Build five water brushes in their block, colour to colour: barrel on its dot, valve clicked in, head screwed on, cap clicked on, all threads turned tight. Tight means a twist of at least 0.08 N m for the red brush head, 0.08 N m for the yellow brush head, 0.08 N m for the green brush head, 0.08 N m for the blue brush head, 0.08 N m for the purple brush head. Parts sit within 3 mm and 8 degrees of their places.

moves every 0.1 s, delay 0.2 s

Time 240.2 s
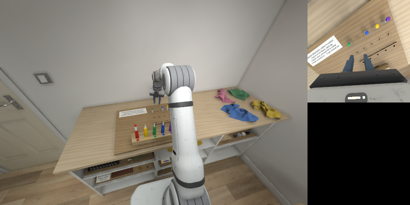C538 R508634415500600499597500475030e520539328

R541524525501508500500
R534524519500506500500
R523521513500504500500
R512518507
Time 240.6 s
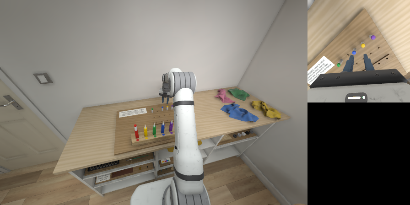C538 R526643427500600500593500463030e527549339

R505512502501501499500
R501505500
R500501500
hold
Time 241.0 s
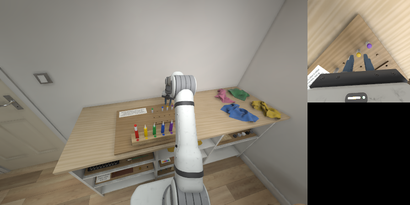C538 R531650430500600500592500460030e530554344

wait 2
R500509499
R499518499
R499523499
R499521499500500500470
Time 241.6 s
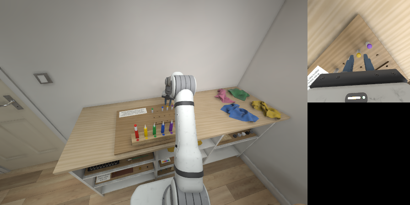C538 R531652430500600500592500460030e530554345

R500513500
R500505500
hold
hold
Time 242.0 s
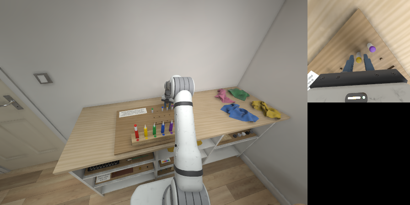C538 R531660429500600500592500460029e530557347

hold
hold
hold
R500490499
R498479498
